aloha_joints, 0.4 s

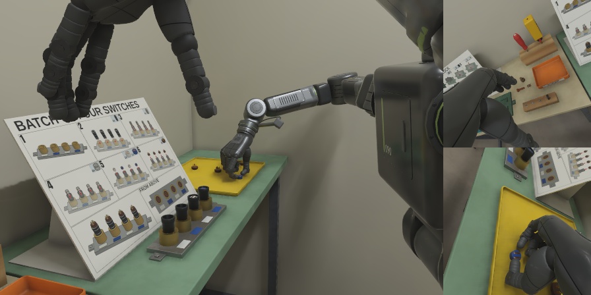R joints 112 86 -118 104 117 -51 -53, 418 -380 6, 0 0 -100, 54 84 0, 9, tips 17 30 106, 18 65 108, 7 44 74, -10 41 66, -21 39 60. L joints 107 71 -54 107 85 -102 33, 439 369 311, 0 0 -100, -100 0 0, 96, tips 15 12 123, 21 -106 124, 4 -106 125, -13 -107 122, -28 -104 102. Torso joints 212. Base. Camera 325 672 343, 13 -97 -22, -99 -13 -2
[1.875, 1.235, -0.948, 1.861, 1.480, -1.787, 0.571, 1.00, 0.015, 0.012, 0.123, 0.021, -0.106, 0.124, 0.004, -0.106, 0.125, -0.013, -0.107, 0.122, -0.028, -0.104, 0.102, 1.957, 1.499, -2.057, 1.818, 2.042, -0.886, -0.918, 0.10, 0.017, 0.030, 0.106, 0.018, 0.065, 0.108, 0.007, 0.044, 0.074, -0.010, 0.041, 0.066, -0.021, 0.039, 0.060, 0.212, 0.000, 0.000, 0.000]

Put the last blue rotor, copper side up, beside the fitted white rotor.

[1.875, 1.235, -0.948, 1.861, 1.480, -1.787, 0.571, 1.00, 0.015, 0.012, 0.123, 0.021, -0.106, 0.124, 0.004, -0.106, 0.125, -0.013, -0.107, 0.122, -0.028, -0.104, 0.102, 1.958, 1.499, -2.057, 1.819, 2.042, -0.885, -0.918, 0.08, 0.017, 0.030, 0.105, 0.018, 0.060, 0.107, 0.007, 0.044, 0.074, -0.010, 0.041, 0.065, -0.021, 0.039, 0.059, 0.212, 0.000, 0.000, 0.000]
